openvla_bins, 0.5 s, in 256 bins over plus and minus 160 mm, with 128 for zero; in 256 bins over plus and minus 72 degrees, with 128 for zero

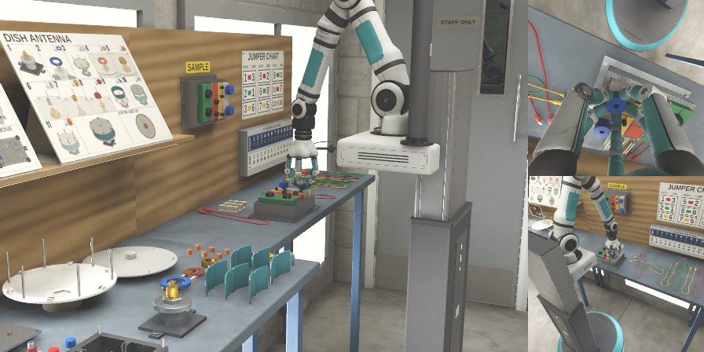R 132 21 2231, 0 98 19, -82 11 -56, 26, tips 0 -21 146, 21 -7 146, 13 17 146, -12 17 146, -20 -7 146. Base. Camera 540, 0 -98 -19

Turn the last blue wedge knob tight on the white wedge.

127 128 128 128 225 148 17 128 128 128 128 128 128 128 128 128 128 127 127 128 127 129 128 128 128
